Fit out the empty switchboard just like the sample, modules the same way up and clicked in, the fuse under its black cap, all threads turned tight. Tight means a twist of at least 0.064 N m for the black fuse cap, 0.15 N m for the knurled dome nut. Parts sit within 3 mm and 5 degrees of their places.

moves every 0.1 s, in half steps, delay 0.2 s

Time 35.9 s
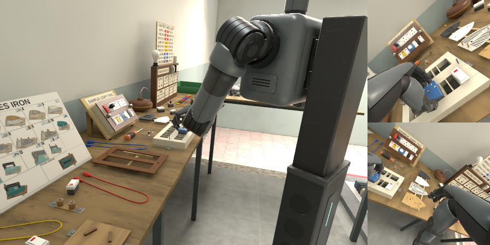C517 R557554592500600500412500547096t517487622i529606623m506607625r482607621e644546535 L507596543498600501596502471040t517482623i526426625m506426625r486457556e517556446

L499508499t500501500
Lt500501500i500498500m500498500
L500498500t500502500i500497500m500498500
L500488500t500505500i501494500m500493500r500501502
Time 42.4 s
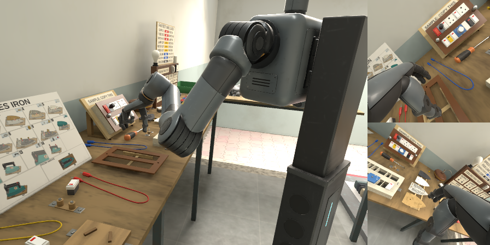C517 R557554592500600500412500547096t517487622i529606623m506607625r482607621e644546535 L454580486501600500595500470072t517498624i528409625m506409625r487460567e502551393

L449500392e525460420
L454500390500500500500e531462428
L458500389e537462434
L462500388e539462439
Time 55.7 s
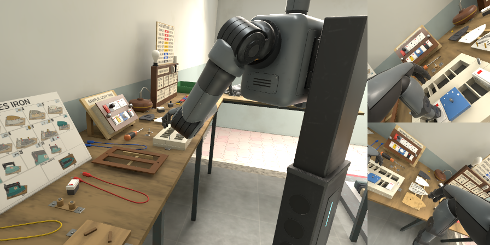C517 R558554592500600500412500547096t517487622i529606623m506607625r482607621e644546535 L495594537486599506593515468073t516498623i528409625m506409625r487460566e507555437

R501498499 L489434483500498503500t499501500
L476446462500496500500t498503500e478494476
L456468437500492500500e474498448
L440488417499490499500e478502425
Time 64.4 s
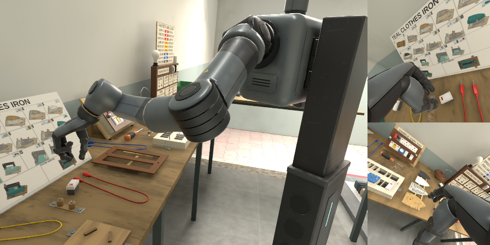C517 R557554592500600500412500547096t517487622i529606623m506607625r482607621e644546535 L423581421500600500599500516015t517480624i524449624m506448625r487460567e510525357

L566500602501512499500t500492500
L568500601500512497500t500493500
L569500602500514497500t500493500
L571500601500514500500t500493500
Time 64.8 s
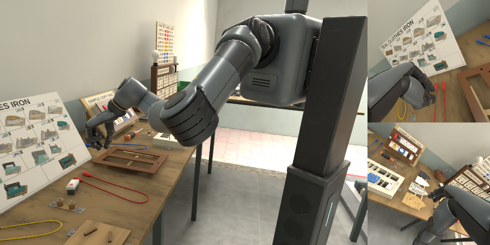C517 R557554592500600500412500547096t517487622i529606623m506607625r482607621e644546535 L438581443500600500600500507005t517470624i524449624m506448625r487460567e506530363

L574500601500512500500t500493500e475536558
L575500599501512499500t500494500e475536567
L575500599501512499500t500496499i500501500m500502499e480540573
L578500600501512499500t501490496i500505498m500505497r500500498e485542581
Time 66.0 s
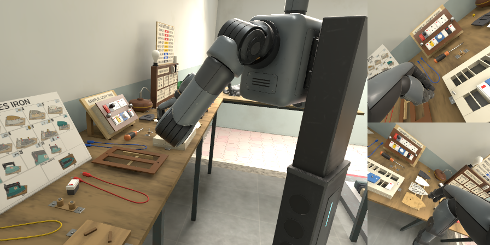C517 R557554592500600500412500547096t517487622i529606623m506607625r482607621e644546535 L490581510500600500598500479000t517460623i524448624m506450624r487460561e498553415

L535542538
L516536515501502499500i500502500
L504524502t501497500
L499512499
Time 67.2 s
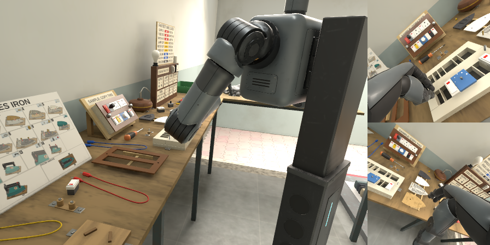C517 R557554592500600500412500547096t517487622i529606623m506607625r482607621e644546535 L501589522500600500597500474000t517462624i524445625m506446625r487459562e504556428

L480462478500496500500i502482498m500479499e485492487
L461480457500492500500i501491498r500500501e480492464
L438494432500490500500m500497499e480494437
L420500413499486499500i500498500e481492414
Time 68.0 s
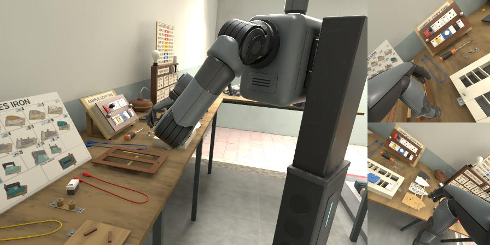C517 R557554592500600500412500547096t517487622i529606623m506607625r482607621e644546535 L480581499501600500599499487072t517497623i528409625m506409625r487460567e498552410

L419500400499484501500e504468412
L421500399499484501500e509466418
L422500400500484500500e515464424
L424500399500484500500e517464430
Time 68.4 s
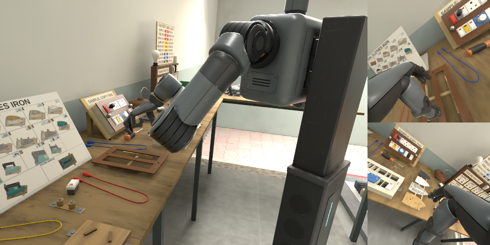C517 R557554592500600500412500547096t517487622i529606623m506607625r482607621e644546535 L462581477501600500600499499072t517497623i528409625m506409625r487460567e498546389

L425500398499484501500e518464437
L426500399499484501500e521466446
L429498399499484501500e523470451
L431500398499484501500e523472457
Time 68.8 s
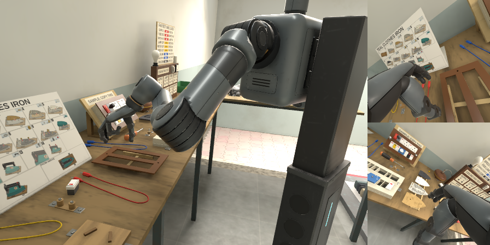C517 R557554592500600500412500547096t517487622i529606623m506607625r482607621e644546535 L445581455501600500599499511072t517497623i528409625m506409625r487460567e501538373

L432500397500484503500e521474464
L435500397499482501500e518478470
L438500397500482500500e517482477
L438500397500484500500e515484481
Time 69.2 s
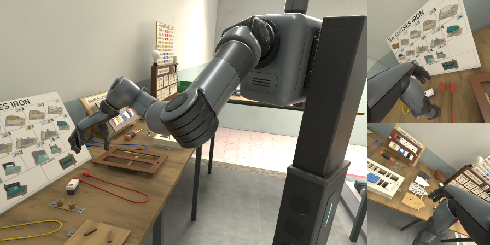C517 R557554592500600500412500547096t517487622i529606623m506607625r482607621e644546535 L429581432501600500597499523072t517497623i528409625m506409625r487460567e506531364

L439500396499484501500e511486485
L442500396499484501500e505488487
L445500396499484501500e500488492
L445500396499484501500e496488496
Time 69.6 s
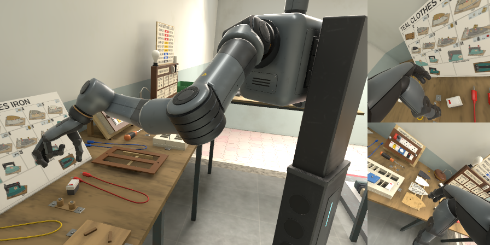C517 R557554592500600500412500547096t517487622i529606623m506607625r482607621e644546535 L416581409501600501594499535072t517497623i528409625m506409625r487460567e509528359

L446498394499484501500e493490498
L449498395499484501500e489492502
L451500396499484501500e484490504
L453500396499484501500e479490506
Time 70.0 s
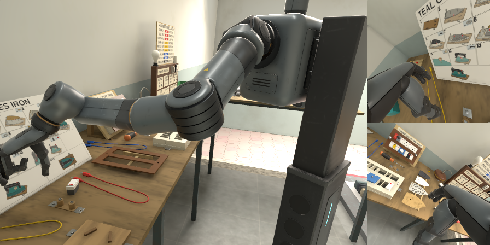C517 R557554592500600500412500547096t517487622i529606623m506607625r482607621e644546535 L404581385501600500589499546072t517497623i528409625m506409625r487460567e508525358

L455502395500484500500e475492512
L456508396499484501500e468494518
L464524411499486501500e468500524
L472536431499490501500
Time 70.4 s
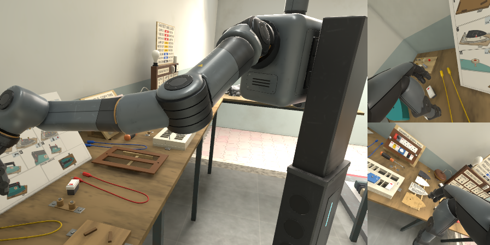C517 R557554592500600500412500547096t517487622i529606623m506607625r482607621e644546535 L393582362501600501582499557072t517497623i528409625m506409625r487460567e504523360

L482546457499494501500
L492550480499496501500
L499540496
L500524500
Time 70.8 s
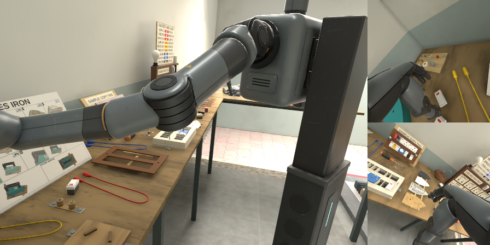C517 R557554592500600500412500547096t517487622i529606623m506607625r482607621e644546535 L388590348501600501578499562072t517497623i528409625m506409625r487460567e497524366

L501512501
hold
hold
L500500500
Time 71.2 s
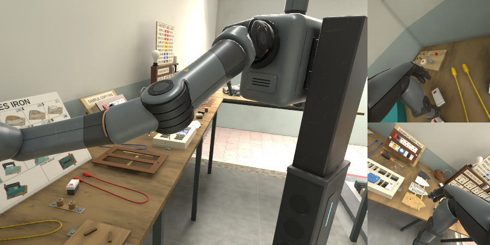C517 R557554592500600500412500547096t517487622i529606623m506607625r482607621e644546535 L388595348501600500578499562072t517497623i528409625m506409625r487460567e495527369

L500502500t500496500i500502500m500503500
L500506500t500494500i500504500m500505500
L500512500t500494500m500505500
L500526500t500494500i500504500m500505500
L503536500t500495500i500504500m500505500
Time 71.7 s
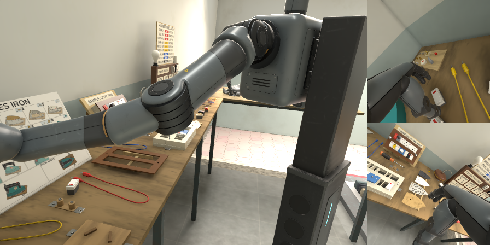C517 R557554592500600500412500547096t517487622i529606623m506607625r482607621e644546535 L388595348500600500578500562067t517495623i527411625m506411625r487460567e495527369

L503538500t500495500i500504500m500505500
L501536499500498500500t500496500i500504500m500505500
L500524500t500496500i500504500m500505500
L500512500t500496500i500504500m500505500
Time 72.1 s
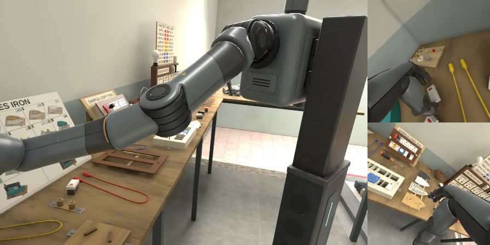C517 R557554592500600500412500547096t517487622i529606623m506607625r482607621e644546535 L388602348501600500578499562055t517488623i527416625m506417625r487460567e494530373

Li500505500m500505500
Lt500497500i500505500m500505500
Lt500497500i500505500m500505500
Lt500501500i499505500m500500499
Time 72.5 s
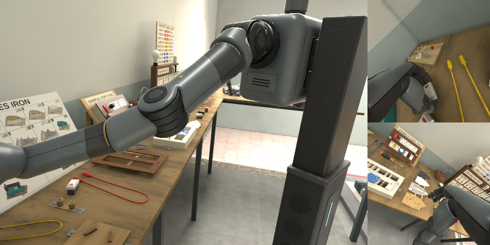C517 R557554592500600500412500547096t517487622i529606623m506607625r482607621e644546535 L388606348501600500578499563046t517484623i527420625m506423625r487460567e493531375

Li499506500m500499500
Lt500499500i500501500m500501500
Lt501490499i500503499m500505499r500500499
L500496500t501482498i500505499m500509498r500500497
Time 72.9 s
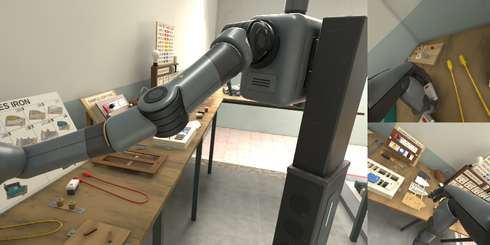C517 R557554592500600500412500547096t517487622i529606623m506607625r482607621e644546535 L388606348501600500578499563044t517485623i526426625m506424624r487460567e493531375

L501480501t501480496i499509498m500509497
L501458501r500500497
L503434503t501481496i499510498m500510497r500500497
L504416510500502500500r500500497
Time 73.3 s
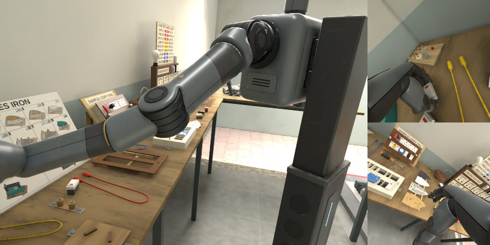C517 R557554592500600500412500547096t517487622i529606623m506607625r482607621e644546535 L388604348500600500578500563040t517482623i526426625m506426624r487460564e494530374

L513416532500506500500r500500497e527466453
L522428556500508500500e530470456
L532454582501512499500t502481497r500499497
L538474601501516499500
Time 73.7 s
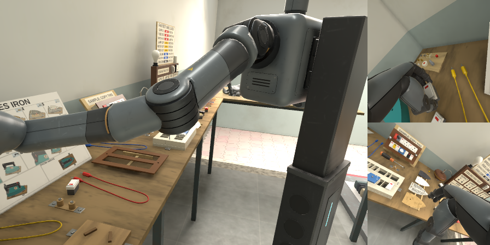C517 R557554592500600500412500547096t517487622i529606623m506607625r482607621e644546535 L389588351500600500579500562040t516482623i526426625m506426624r487460561e499525365

L543490609501516499500
L548500611501516499500r500499498e523508490
L551502611499518499500e517506492
L552502610499518499500e514510498
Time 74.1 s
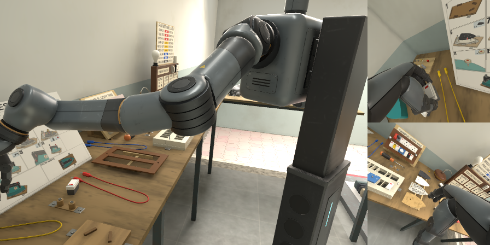C517 R557554592500600500412500547096t517487622i529606623m506607625r482607621e644546535 L397581372500600500585500553040t516482624i526426625m506426624r487459558e506524359

L555502610501516499500e510512502
L556500611501516499500e504510504
L558500610501516499500e501512507
L559502609501518499500e497514511
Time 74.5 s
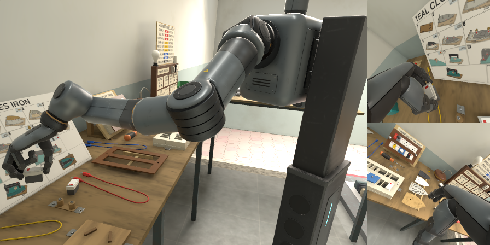C517 R557554592500600500412500547096t517487622i529606623m506607625r482607621e644546535 L409581396500600499591501542040t516482624i526426625m506426624r487458557e509526358

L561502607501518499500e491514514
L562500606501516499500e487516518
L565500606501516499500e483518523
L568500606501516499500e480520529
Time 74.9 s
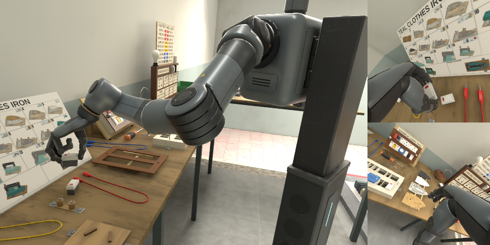C517 R557554592500600500412500547096t517487622i529606623m506607625r482607621e644546535 L422581420500600500595500530040t516482624i526426625m506426624r487458557e508529361

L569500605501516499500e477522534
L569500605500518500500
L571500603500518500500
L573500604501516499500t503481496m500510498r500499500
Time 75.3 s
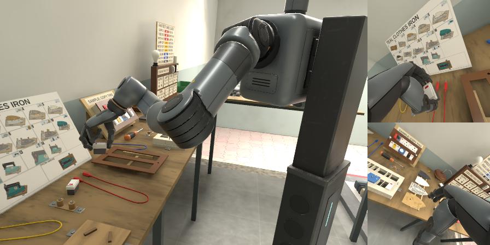C517 R557554592500600500412500547096t517487622i529606623m506607625r482607621e644546535 L437581443500600500598500518040t516482624i526426625m506426624r487458557e504533367

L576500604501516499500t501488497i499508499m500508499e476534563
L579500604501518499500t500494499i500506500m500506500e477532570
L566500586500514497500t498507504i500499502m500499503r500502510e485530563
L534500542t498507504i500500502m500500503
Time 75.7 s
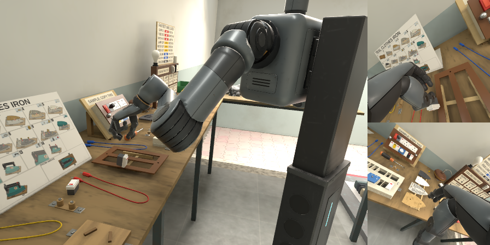C517 R557554592500600500412500547096t517487622i529606623m506607625r482607621e644546535 L453581467500600500600500505011t519464620i525436623m506436622r486458556e499541379

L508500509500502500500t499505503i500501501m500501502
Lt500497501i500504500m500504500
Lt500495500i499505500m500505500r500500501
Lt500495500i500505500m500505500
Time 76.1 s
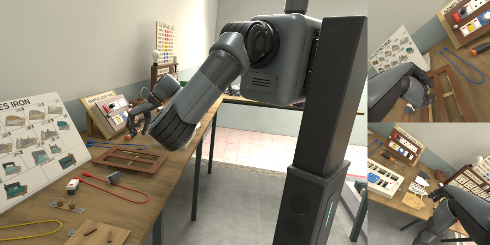C517 R558554592500600500412500547096t517487622i529606623m506607625r482607621e644546535 L462581478500600500600500499014t517469624i525438625m506438625r487460566e497545388

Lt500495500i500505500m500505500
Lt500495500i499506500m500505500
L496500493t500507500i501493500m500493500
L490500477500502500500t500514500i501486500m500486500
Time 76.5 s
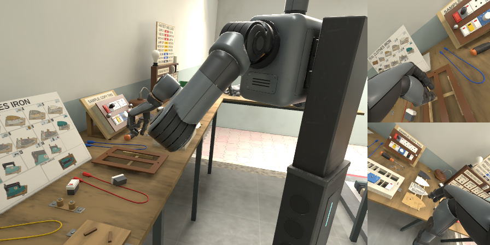C517 R557554592500600500412500547096t517487622i529606623m506607625r482607621e644546535 L462581478500600500600500499003t517463624i524443625m506444625r487460567e497545388

L477500451500504500500t500519500i501484500m500484500
L461500422500506500500t500520500i502483500m500482500
L450500402500508500500t500519500i502481500m500481500
L447500389500508500500t500519500i502480500m500480500e532428402
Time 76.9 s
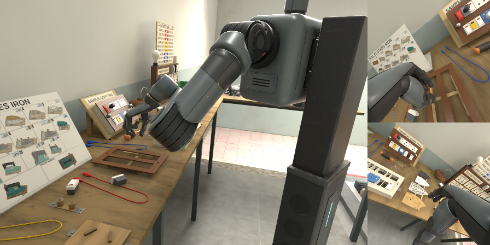C517 R557554592500600500412500547096t517487622i529606623m506607625r482607621e644546535 L459581473500600500600500497023t517473624i525434625m506434625r487460567e498542382

L444498383500508500500m500486500
L444498383500510500500
L445500384500510500500
L445500384499508501500e550446448
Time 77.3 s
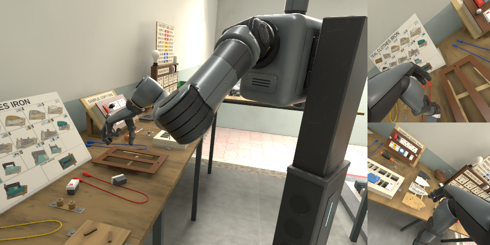C517 R557554592500600500412500547096t517487622i529606623m506607625r482607621e644546535 L448581449501600500600499491067t517495624i527412625m506412625r487460567e505527361

L446500382499508501500e544450459
L446500382500508500500e538454468
L447500383500508500500e529456476
L448498385499508501500e528480486
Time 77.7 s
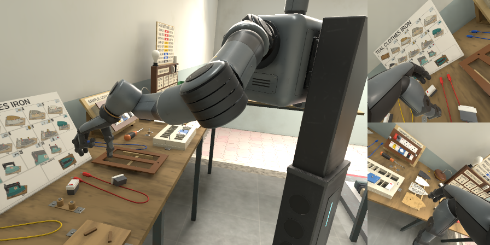C517 R558554592500600500412500547096t517487622i529606623m506607625r482607621e644546535 L436581423501600500599499483072t517498624i528410625m506409625r487460567e516515350

L450500383499508501500e529508493
L451502382500508500500e521520499
L451500382500510500500e508520503
L453500383500510500500e493508504
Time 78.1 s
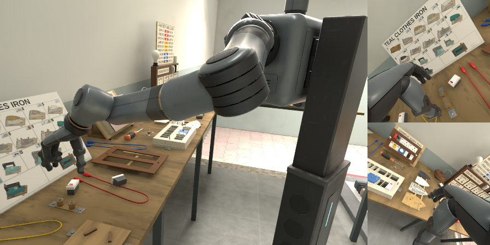C517 R558554592500600500412500547096t517487622i529606623m506607625r482607621e644546535 L424581397501600500597499477072t517498624i528410625m506409625r487460567e523510346

L454502385499510499500e477492505
L455502386497510500500
L458512395499508501500
L464528408500508500500
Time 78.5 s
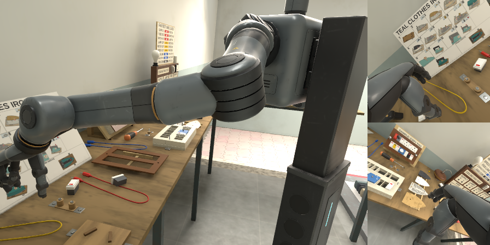C517 R558554592500600500412500547096t517487622i529606623m506607625r482607621e644546535 L414581371501600501595499469072t517498624i528410625m506409625r487460567e521512347

L473542432
L485550463499502501500
L495546483499502501500
L500532494
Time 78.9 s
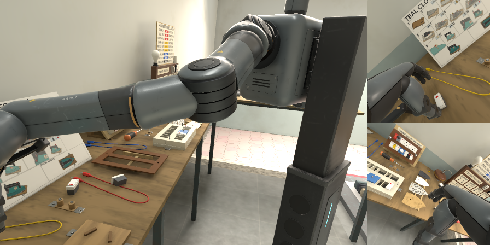C517 R557554592500600500412500547096t517487622i529606623m506607625r482607621e644546535 L405587351501600501593499464072t517498624i528410625m506409625r487460567e512515352

L501518499
hold
hold
hold
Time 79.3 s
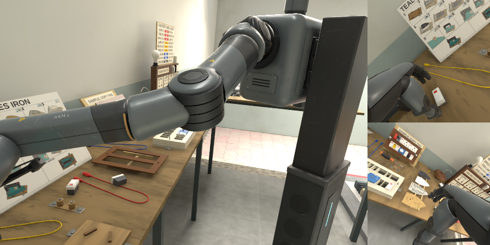C517 R557554592500600500412500547096t517487622i529606623m506607625r482607621e644546535 L405595349501600501593499463072t517498624i528410625m506409625r487460567e509520355

L499506501t500497500i500504500m500505500
L499514501
L500526500t500497500m500505500
L501536501t500497500i500504500m500505500
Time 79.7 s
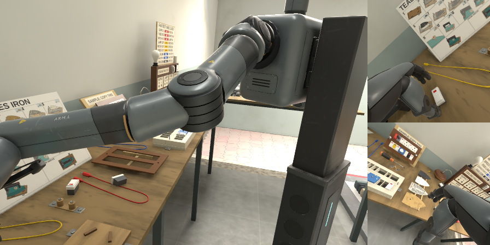C517 R558554592500600500412500547096t517487622i529606623m506607625r482607621e644546535 L404596349501600501593500463069t517496624i527411625m506411625r487460567e509520356

L501538501t500497500i500504500m500505500
L500534500497500500500t500497500m500505500
L500524500t500497500i500504500m500505500
L500512500t500497500i500504500m500505500
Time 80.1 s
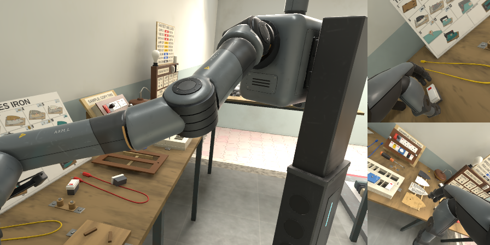C517 R557554592500600500412500547096t517487622i529606623m506607625r482607621e644546535 L405603349501600500593499463060t517493624i527416625m506418625r487460567e507524358

Lt500497500i500504500m500505500
Lt500496500i500505500m500505500
Lt500496500i500505500m500506500
Lt500496500i499506500m500506500
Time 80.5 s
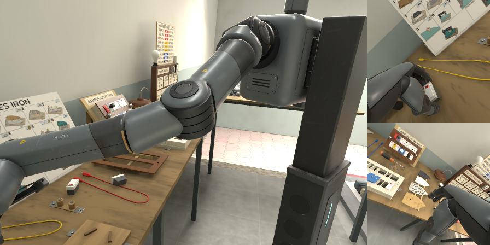C517 R557554592500600500412500547096t517487622i529606623m506607625r482607621e644546535 L405606349501600499593499463052t517490624i527420625m506423625r487460567e506526360

Lt500496500i499506500m500506500
Lt500501500i499506500m500501500
Li499506500
L500496500t500495499i500502499m500503499
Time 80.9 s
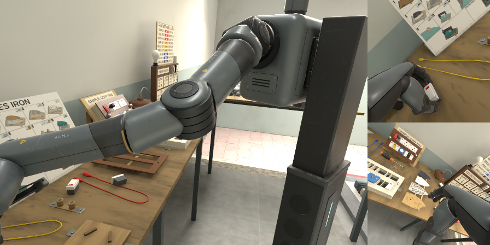C517 R557554592500600500412500547096t517487622i529606623m506607625r482607621e644546535 L405606349501600499593499463043t517487624i526427625m506429625r487460567e506525360

L500480500t501486499i500504499m500507498r500500498
L500460503t501479497i500506498m500509497r500500497
L501436504t501479497i499509498m500509497e518462470
L504418510t501479497i499510498m500511497r500500497e524450464
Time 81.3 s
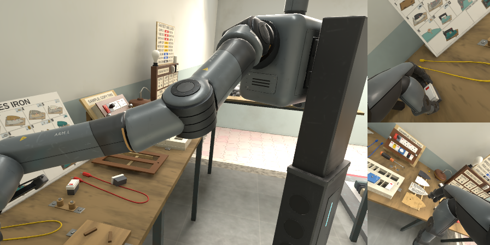C517 R557554592500600500412500547096t517487622i529606623m506607625r482607621e644546535 L404603349501600499593499463041t517487624i526429625m506430625r487460566e506525359

L509416533r500500497
L513430561501498499500i499510498
L519454591r500500497
L525476610500498500500
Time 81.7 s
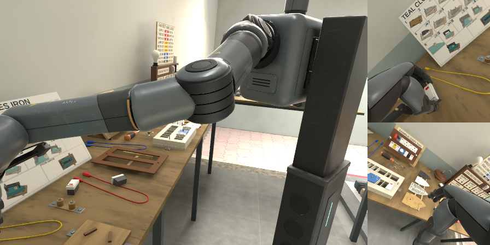C517 R557554592500600500412500547096t517487622i529606623m506607625r482607621e644546535 L406586354501600499593499464040t516486624i526429625m506430625r487460562e512515352

L529492617
L532498620503498500500r500499497
L532500620503498500500
L533500619500498500500
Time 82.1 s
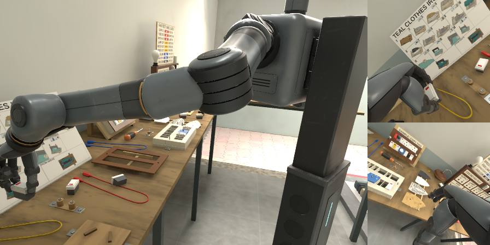C517 R558554592500600500412500547096t517487622i529606623m506607625r482607621e644546535 L411581378501600499594499465040t516486624i526429625m506430625r487460560e517510348

L536502619500498500500
L537500618t502479496m500511496r500499499
L539500619503498500500
L540500618e475532526
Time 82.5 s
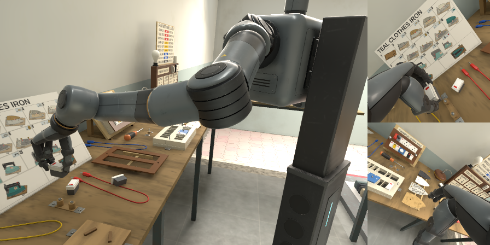C517 R557554592500600500412500547096t517487622i529606623m506607625r482607621e644546535 L419581405501600499594499467040t516486624i526429625m506430625r487459557e518516350

L543500615500498500500
L545500614
L546500615501498499500
L547500617
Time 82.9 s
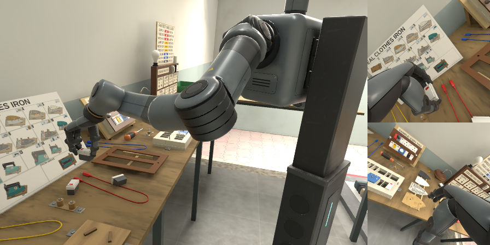C517 R557554592500600500412500547096t517487622i529606623m506607625r482607621e644546535 L428581431500600499595499468040t517486624i526429625m506430625r486458556e513524355

L549500615
L553500614500498500500
L555500613
L555500613e465540581
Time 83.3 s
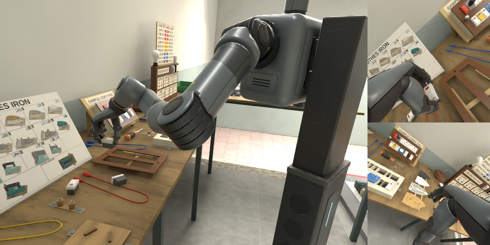C517 R557554592500600500412500547096t517487622i529606623m506607625r482607621e644546535 L439581457501600500595499469040t517486624i526429625m506430625r486458556e505534366

L558500613501498499500e469538588
L559500611
L560500610
L562500612500500500500
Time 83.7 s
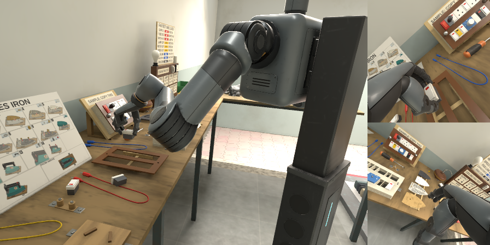C517 R557554592500600500412500547096t517487622i529606623m506607625r482607621e644546535 L452581482501600500596499471040t517486624i526429625m506430625r486458556e498543384

L565500612500498500500
L566500610e501518610
L568500609e505510609
L569502608500498500500t503479497e517504610
